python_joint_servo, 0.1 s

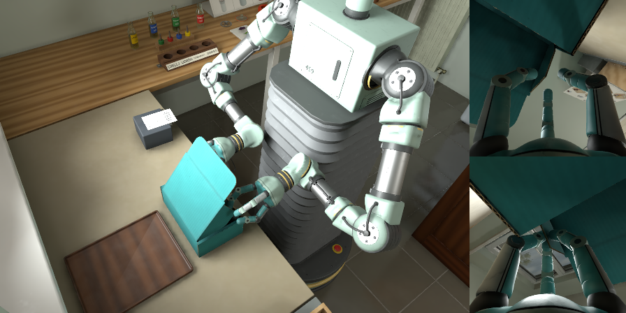R joints 33 32 -94 114 -24 -107 103, 479 -112 126, 100 0 -2, 1 50 87, 0, tips 0 -7 146, 8 6 147, -6 2 145. L joints 39 34 -98 125 -6 -116 102, 463 118 137, 98 -1 -18, -15 52 -84, 39, tips 0 28 147, 24 -14 146, -24 -13 147. Torso joints 447. Base. Camera 789 549 989, -39 -54 -75, -83 56 2
right.servo_j([0.580, 0.554, -1.635, 1.983, -0.416, -1.863, 1.795])
right.gripper.move(0.000)
right.move_thumb(0.000, -0.007, 0.146)
right.move_index(0.008, 0.006, 0.147)
right.move_middle(-0.006, 0.002, 0.145)
left.servo_j([0.684, 0.593, -1.711, 2.175, -0.111, -2.024, 1.778])
left.gripper.move(0.039)
left.move_thumb(0.000, 0.028, 0.147)
left.move_index(0.024, -0.014, 0.146)
left.move_middle(-0.024, -0.013, 0.147)
torso.move(0.447)
base.move(0.000, 0.000, 0.000)

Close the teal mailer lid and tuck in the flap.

right.servo_j([0.582, 0.552, -1.636, 1.977, -0.407, -1.856, 1.792])
right.gripper.move(0.010)
right.move_thumb(0.000, 0.008, 0.137)
right.move_index(-0.015, -0.009, 0.131)
right.move_middle(0.013, -0.007, 0.132)
left.servo_j([0.698, 0.710, -1.650, 2.383, 0.097, -2.073, 1.663])
left.gripper.move(0.049)
left.move_thumb(0.000, 0.033, 0.147)
left.move_index(0.029, -0.016, 0.146)
left.move_middle(-0.028, -0.016, 0.147)
